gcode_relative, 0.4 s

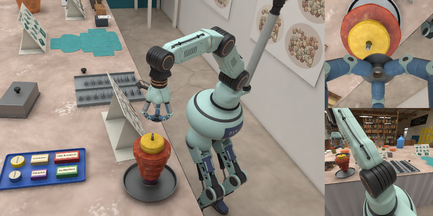R 106 -589 341, 0 1 -100, 17 99 1, 18, tips 0 -18 132, 15 8 132, -15 7 132. Base. Camera 882 -1184 1060, -65 51 -56, 59 81 6

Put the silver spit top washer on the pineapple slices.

G91 G1 X4.5 Y-20.0 Z-0.4 A0.0 B0.1 C-0.5 S3.6
